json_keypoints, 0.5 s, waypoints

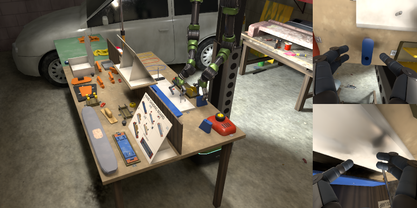R 426 137 23, 31 31 -90, -71 70 0, 48, tips 0 -33 130, 12 32 131, -12 32 131. L 295 290 69, 4 3 -100, -2 -100 -3, 71, tips 0 44 142, 12 -45 144, -12 -45 144. Base. Camera 1313 1790 1154, -33 -77 -54, -92 40 -1
{"right": {"points": [389.2, 99.5, 131.0, 450.6, 113.0, 23.3, 402.3, 160.8, 23.2], "thumb": [0.0, -33.3, 129.6], "index": [11.5, 31.9, 131.0], "middle": [-11.5, 31.6, 130.5]}, "left": {"points": [290.3, 286.5, 188.9, 294.4, 244.6, 67.6, 295.9, 335.9, 70.5], "thumb": [0.0, 43.6, 142.2], "index": [11.5, -44.9, 144.0], "middle": [-11.5, -44.9, 143.9]}, "base": [0.0, 0.0, 0.000]}

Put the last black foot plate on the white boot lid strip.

{"right": {"points": [389.4, 99.7, 130.9, 450.8, 113.0, 23.2, 402.4, 161.0, 23.1], "thumb": [0.0, -32.9, 129.0], "index": [11.5, 31.9, 131.1], "middle": [-11.5, 31.7, 130.4]}, "left": {"points": [342.0, 311.9, 223.0, 373.1, 266.7, 93.8, 393.5, 405.6, 132.0], "thumb": [0.0, 75.0, 144.9], "index": [11.5, -73.7, 146.2], "middle": [-11.5, -73.7, 146.1]}}
